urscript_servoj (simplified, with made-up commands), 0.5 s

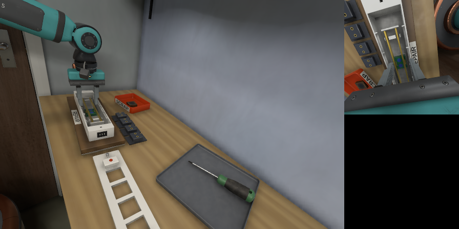R joints -21 -6 112 0 73 -81, 554 184 100, 0 0 -100, -98 -21 0, 42. Camera 584 -435 389, 43 78 -45, 90 -39 19
servoj([-0.3582, -0.1016, 1.9576, -0.0014, 1.2814, -1.4200])
rq_move(157)

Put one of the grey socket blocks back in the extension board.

servoj([-0.1740, 0.0150, 1.8197, -0.0015, 1.3024, -1.6034])
rq_move(133)
